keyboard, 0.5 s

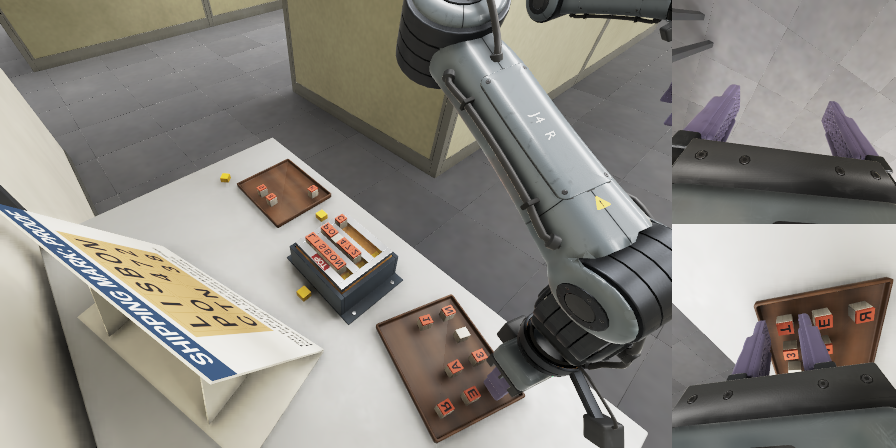R 238 511 149, 0 100 0, -93 0 -37, 34. L 665 344 607, 0 100 0, 50 0 87, 94. Camera 561, -1 74 67, 100 2 0

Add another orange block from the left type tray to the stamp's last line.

R> d1 f21 x22
